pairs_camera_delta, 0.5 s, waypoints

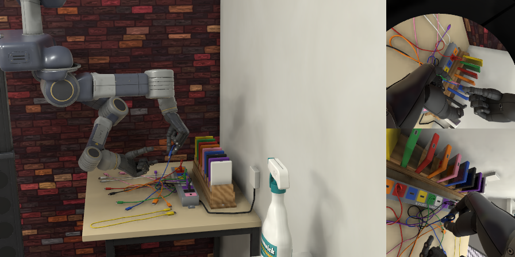R -79 80 1919, -36 93 7, 92 37 -16, 0, tips 15 37 125, 16 55 126, 7 45 63, -10 42 56, -22 42 51. L -150 101 1895, 96 -28 8, -10 -58 -81, 50, tips 15 -2 124, 15 -91 125, 6 -43 74, -10 -41 66, -22 -39 59. Base. Camera 739, -1 -97 -26

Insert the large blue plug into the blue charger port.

R: position x=+10 y=-1 z=+18 rotation rx=+4.9 ry=-2.8 rz=+3.6 thumb thumb_x=+1 thumb_y=+13 thumb_z=-4 index index_x=+2 index_y=-13 index_z=-5 middle middle_x=+0 middle_y=+0 middle_z=+0 ring ring_x=+0 ring_y=+0 ring_z=+0 little little_x=+1 little_y=-1 little_z=+0 | L: position x=-4 y=-4 z=+0 rotation rx=-28.9 ry=-9.0 rz=-18.8 grip=-1 thumb thumb_x=+0 thumb_y=+0 thumb_z=-1 index index_x=+0 index_y=+0 index_z=+0 middle middle_x=+0 middle_y=-1 middle_z=+0 ring ring_x=+0 ring_y=+0 ring_z=+0 little little_x=+1 little_y=+0 little_z=+0 | base forward=+0 left=+0 turn_left=+0.0
